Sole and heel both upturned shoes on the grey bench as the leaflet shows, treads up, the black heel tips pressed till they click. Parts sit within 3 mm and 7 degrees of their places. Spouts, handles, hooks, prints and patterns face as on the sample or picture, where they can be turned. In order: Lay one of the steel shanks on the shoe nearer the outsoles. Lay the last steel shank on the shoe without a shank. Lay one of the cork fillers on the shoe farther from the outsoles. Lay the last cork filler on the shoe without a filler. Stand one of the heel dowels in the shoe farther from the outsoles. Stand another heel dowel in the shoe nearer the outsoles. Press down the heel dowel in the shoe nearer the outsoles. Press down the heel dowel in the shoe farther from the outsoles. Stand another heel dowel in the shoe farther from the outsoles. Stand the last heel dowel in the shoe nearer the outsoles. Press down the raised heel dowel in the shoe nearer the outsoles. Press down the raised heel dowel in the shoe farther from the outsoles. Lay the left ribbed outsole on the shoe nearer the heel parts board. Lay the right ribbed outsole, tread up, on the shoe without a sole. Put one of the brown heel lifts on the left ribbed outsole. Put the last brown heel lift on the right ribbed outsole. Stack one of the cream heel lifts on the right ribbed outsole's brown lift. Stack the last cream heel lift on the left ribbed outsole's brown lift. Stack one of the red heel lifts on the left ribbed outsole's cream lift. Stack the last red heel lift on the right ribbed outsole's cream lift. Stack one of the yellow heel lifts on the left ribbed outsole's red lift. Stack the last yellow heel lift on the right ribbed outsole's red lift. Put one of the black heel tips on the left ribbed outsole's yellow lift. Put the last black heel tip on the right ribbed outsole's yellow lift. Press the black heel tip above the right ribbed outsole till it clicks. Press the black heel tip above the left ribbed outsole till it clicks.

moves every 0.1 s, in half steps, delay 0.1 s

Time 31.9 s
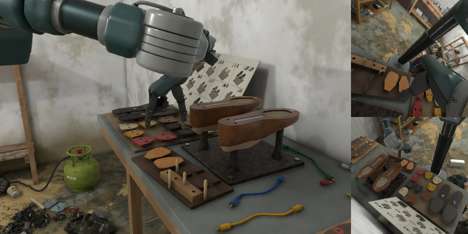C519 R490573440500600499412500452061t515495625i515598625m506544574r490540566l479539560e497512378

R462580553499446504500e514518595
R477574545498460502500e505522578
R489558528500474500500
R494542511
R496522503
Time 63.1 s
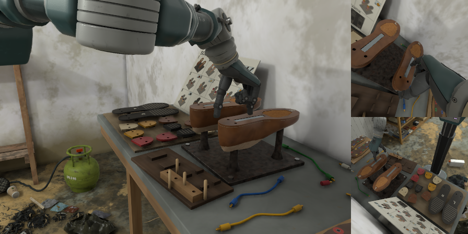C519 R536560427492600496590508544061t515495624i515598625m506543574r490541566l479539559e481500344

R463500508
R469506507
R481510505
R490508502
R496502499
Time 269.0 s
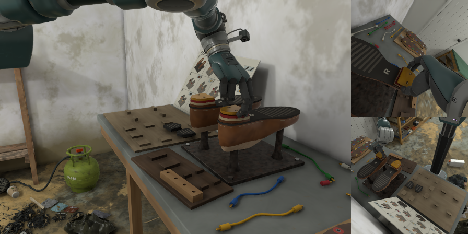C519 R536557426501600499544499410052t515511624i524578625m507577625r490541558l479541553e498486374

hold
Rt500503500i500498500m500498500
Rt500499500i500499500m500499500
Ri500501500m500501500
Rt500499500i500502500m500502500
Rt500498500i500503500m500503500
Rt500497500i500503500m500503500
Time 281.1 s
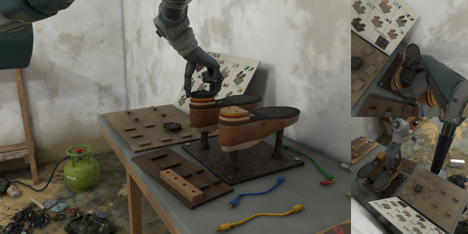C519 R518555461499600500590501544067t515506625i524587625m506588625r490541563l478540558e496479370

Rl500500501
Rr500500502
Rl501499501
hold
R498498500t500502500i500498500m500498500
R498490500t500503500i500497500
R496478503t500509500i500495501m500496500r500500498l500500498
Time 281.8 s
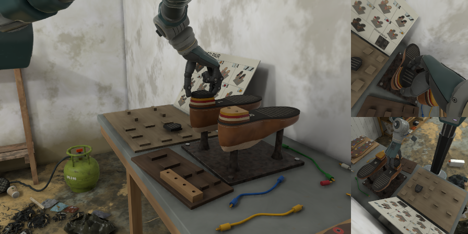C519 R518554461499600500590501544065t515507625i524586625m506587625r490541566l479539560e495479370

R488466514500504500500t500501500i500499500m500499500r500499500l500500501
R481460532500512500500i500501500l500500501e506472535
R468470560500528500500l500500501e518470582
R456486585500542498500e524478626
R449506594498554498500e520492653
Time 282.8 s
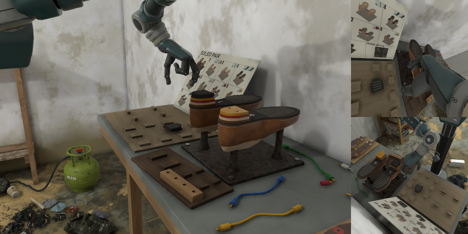C519 R502556493499600500596501471062t515508625i524585625m506585625r491540566l479539560e497479424

R474576547500562498500
R477586541502562500500
R483594531502560500500e464580571
R488598522500554498500e461590557
R492586514500542498500e467596534
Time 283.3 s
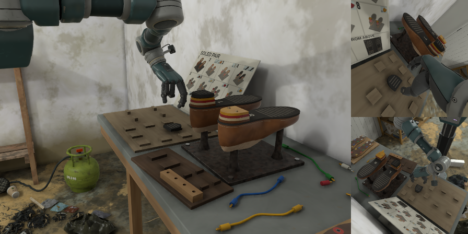C519 R497579502501600500566499425062t515508625i524585625m506585625r491540566l479539560e488500446

R495572505500528500500e474592515
R498548500502514500500e484562501
R500530498e490538502
R500512500
hold
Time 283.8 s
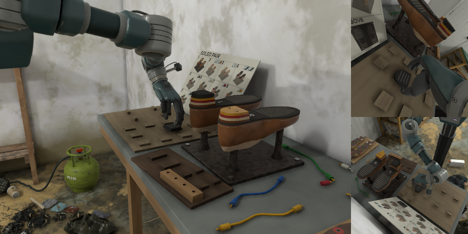C519 R496591503500600500555500417062t515508625i524585625m506585625r491540566l479539560e484515447

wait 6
R498500498
hold
hold
hold
R500510498
R500520498e492524501
R498526498e490532500
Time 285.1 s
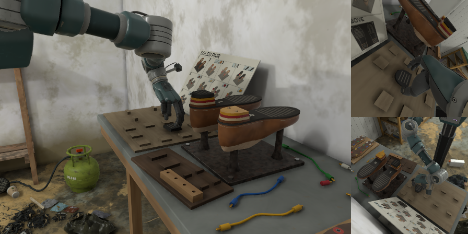C519 R496593503501600500556500417062t515508625i524585625m506585625r491540566l479539560e484517447

R496524499e490528500
R498516500
hold
hold
hold
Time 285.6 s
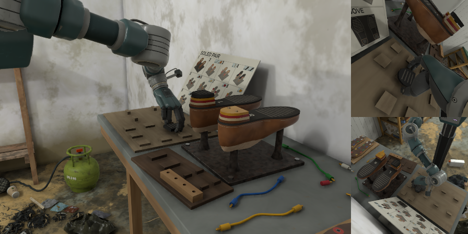C519 R496597503501600500556500417062t515508625i524585625m506585625r491540566l479539560e482521447

Rt500504500i500495500m500495500
hold
Rt500504500i500495500m500495500
Rt500504500i500495500m500495500
Rt500504500i500495500m500495500
Rt500499500i500495500m501500500
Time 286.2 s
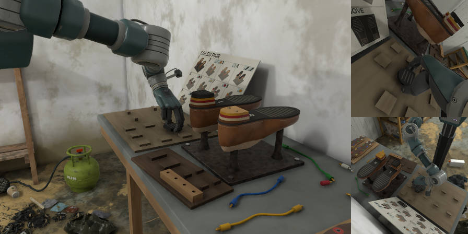C519 R496597503501600500556500417050t515513625i524578625m506578626r491540566l479539560e482521447

Rt500503500i500499500m500499500
Rt500509499i500499500m500497499r500501498l500500497
Rr500500497l501500497
Ri499496499m500495499
R498494498r500500497l501501497e499510494
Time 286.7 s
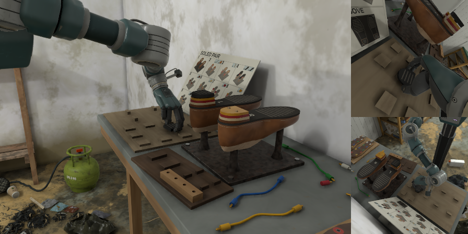C519 R496597503501600500556500417049t515514624i524577625m506578625r491540563l479539557e482521447

R498484498e501510494
R498468498500496500500r500500497l500500498
R499446496500488500500t501508499r499500497l500500498e520468488
R502424489500474500500e536444474
R507406483500458500500
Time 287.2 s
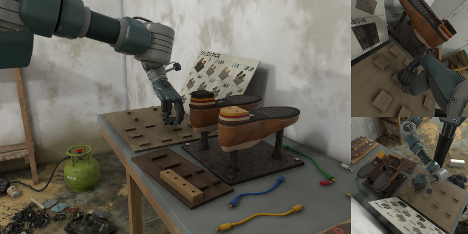C519 R496589502500600500561500421048t515514624i523577625m506578625r490540559l479540554e485519444

R510402474500444500500i500497500r500501499l500501499
R514408465500438500500
R518420460500436500500
R519428456500436500500t500507500r500502499e535434411
R520436454500436500500e530438402
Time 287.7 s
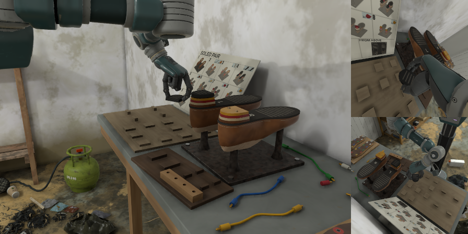C519 R501564493500600501595500467048t516514624i524576625m506578625r490541558l479541552e499498423

R522442452500436500500e520446395
R522450452500434500500e513468386
R522454450500434500500e505480375
R523458447500436498500e495482377
R525462447500436498500e485482377
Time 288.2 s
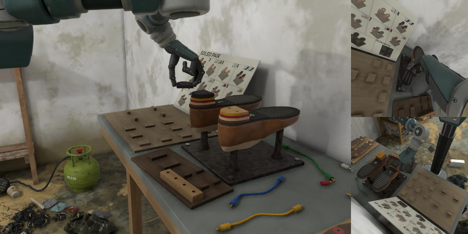C519 R507552481499600501598500520048t516514625i524576625m506578625r490542557l479541552e502489398

R525466447500436500500
R527470445500434500500
R529472442500434500500
R528476440498434500500
R528478440498434500500
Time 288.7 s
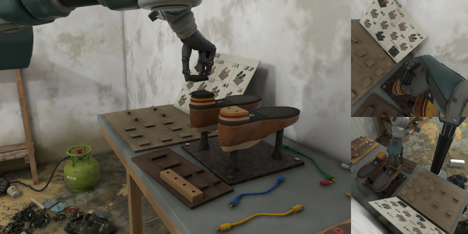C519 R516543464499600500565501576048t516514625i524576625m506578625r490542557l479541552e493487363

R530480438500434500500e464504433
R534484435500436500500t499507499e471506450
R533488433500436500500e477510463
R534496429500434500500
R536500425502432500500
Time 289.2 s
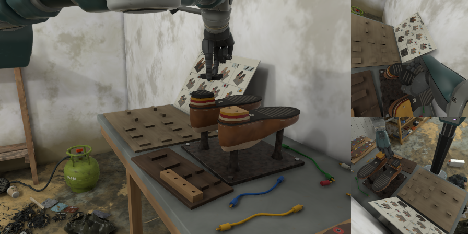C519 R526540446498600499513501599048t515514624i524576625m506578625r490542557l479541552e487489351

R537510421502432498500
R539524418500436498500
R533540431498444500500
R522552454500456500500
R510550476500472498500e513512518
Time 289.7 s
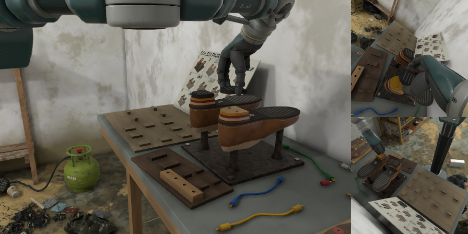C519 R535546429498600499465500594048t515514624i524576625m506578625r490542557l479541552e487493352

R502536489498488498500
R498520498498496498500
hold
hold
hold
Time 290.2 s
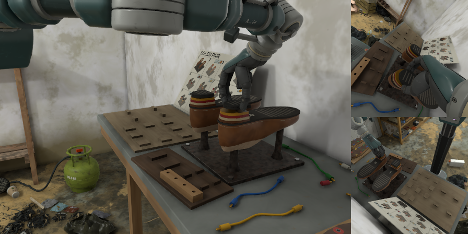C519 R536553426499600499457501590048t515514624i524576625m506578625r490542557l479541552e489495354

hold
hold
hold
R496498501
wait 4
R496498503t501508499
hold
hold
R496498501
hold
R496498501500498500500
R492502499500492500500
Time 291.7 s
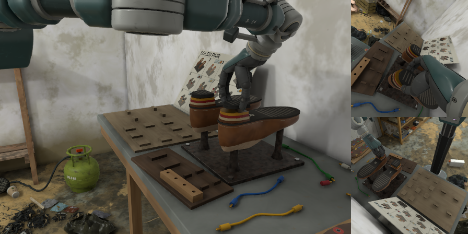C519 R536553426499600499456501590048t515514624i524576625m506578625r490542557l479541552e489495354

R487504498500486500500
R489504498500488500500
R494502499
R496502501
R498504500
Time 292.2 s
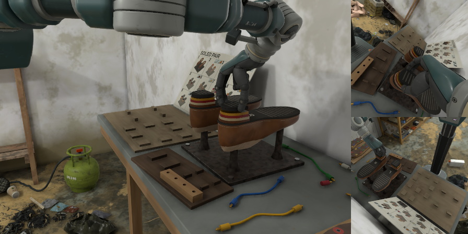C519 R534554426499600499450500586048t515514624i524576625m506578625r490542557l479541552e489496355

hold
hold
hold
Rt500504500i500499500m500498500
R496498501t500499500i500499500m500499500
Ri500501500m500501500
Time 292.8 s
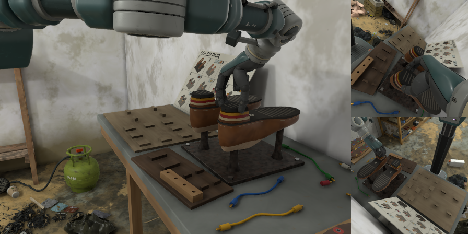C519 R534555426499600499450500586049t515513624i524577625m506578626r490542557l479541552e489496355

Rt500499500i500502500m500502500
Rt500498500i500503500m500503500
Rt500497500i500503500m500503500
Rt500496500i500506500m500505500r500499502l500499502
Rr500497504l501498503
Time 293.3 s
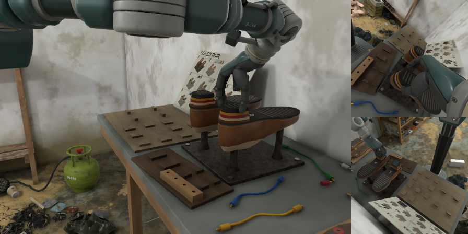C519 R534555426499600499450500586056t515510624i524580625m507582626r490542557l479541552e489496355

Rt500499500i500504500r500497504l500499505
Rr500500505
Rl500500503
Rr500501503
Rr500500502l500500501
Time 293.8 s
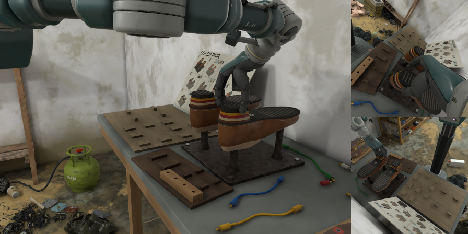C519 R534555426499600499450500586062t515508624i524585625m507585626r490541565l478539559e489496355

R496496501l500500501
hold
hold
hold
R498486500
R498476500
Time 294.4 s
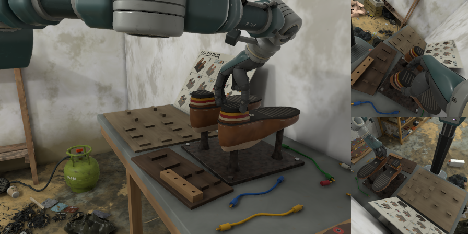C519 R534554426499600499450500586062t515508624i524585625m507585626r490540566l478539559e489496355

R496470501
R496474501
R496484501
hold
R496498503
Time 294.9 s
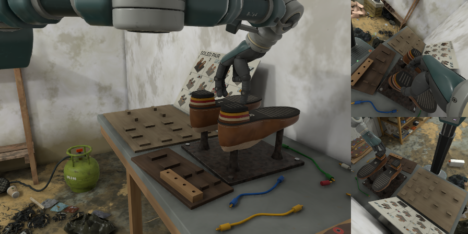C519 R534549426499600499450500586062t515508624i524585625m507585626r490540566l478539559e489495354

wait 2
Rt516509501i501510499m500504500r500500501
Rt542529495i502528494m500516501r499500517l501499506
Rt553553478i502545482m499540496r496526548l497508530
Rt536568461i501540478m498556482r493578546l486543543
Rt497569455i500523484m498547476r493597513l479576522
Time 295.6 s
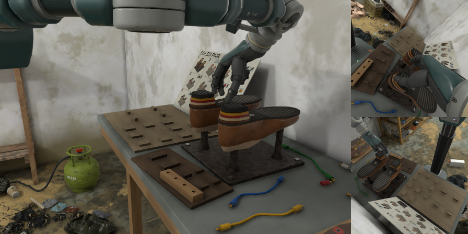C519 R534549426499600499450500586059t558536619i526615619m506605627r489542590l480539571e489495354

Rt483544470i500511491r496573482l484567497
Rt485518489i501507493m499509491l493538483
Rt492504499i501505494r500510490l501511492
Rm500501499r500504497l502506494
R499504506502508502500l502504496
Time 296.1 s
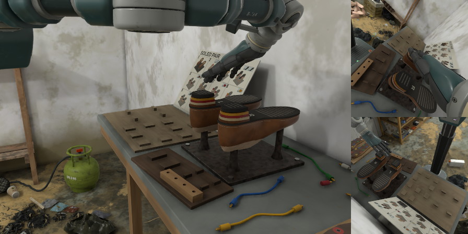C519 R534549426499600499450500586030t557603575i527642597m504653602r482643598l459619589e489495354

R500510512507520503500r500501500
R503516516511538504500
R503518518517552505500r500502498e475504464
R501518520521562504500
R501518518523564504500
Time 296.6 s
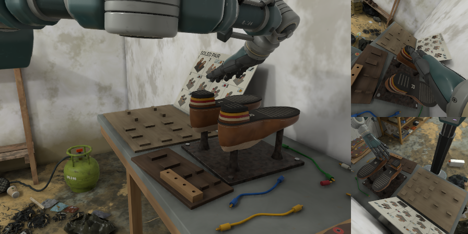C519 R535552429496600507473492596030t555604575i527643596m504653602r482645597l460623585e486496350

R501518518522564500500r500499500
R501518518522564498500r500499501
R499516516520558497500r500499501
R496514513515550495500
R498512513513544494500
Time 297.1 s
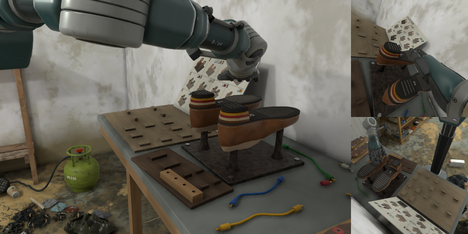C519 R537557435507596527532473591030t555603575i527643596m504653602r482645597l460623585e476497338

R498508513511534494500
R496506511507524495500
R495506509505518495500
R493506509506518497500
R493506509506518497500
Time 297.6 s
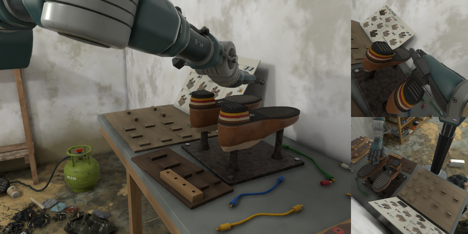C519 R537560437518593531551464578030t555603575i527643596m504653602r482645597l460623585e475497337

R495506509506520497500
R498508511505522495500
R498514513507528493500
R501520516507532491500
R501522516508532490500
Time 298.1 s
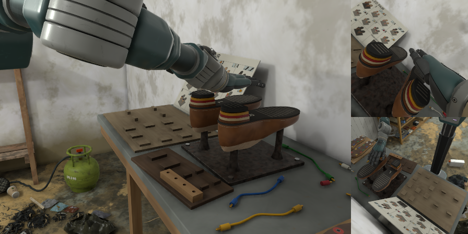C519 R537562439527591531564459565030t555603575i527643596m504653602r482645597l460623585e475503337

R500528514507520493500
R499534508
R500534502
R498530500
R496528501
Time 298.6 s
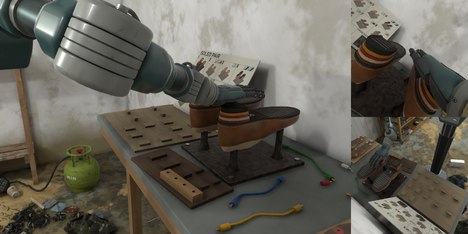C519 R538571442536588530571453553030t555603575i527643596m504653602r482645597l460623585e476512341

R496526501
R496526501
R496532501
R496536503
R496538503
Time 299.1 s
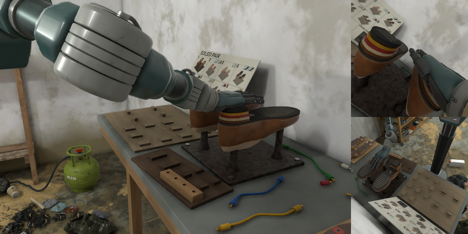C519 R538574442536589528570454554030t555603575i527643596m504653602r482645597l460623585e477513342

R496536503
hold
hold
hold
R497522505
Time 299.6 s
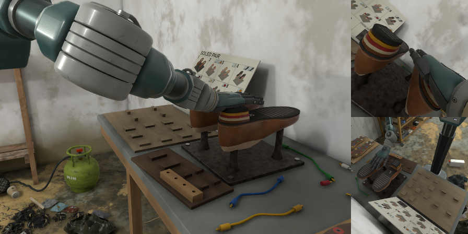C519 R538574441536589526570455556030t555603575i527643596m504653602r482645597l460623585e477513342

R497506505
R497478505
R497450505
R497440505
R495454505
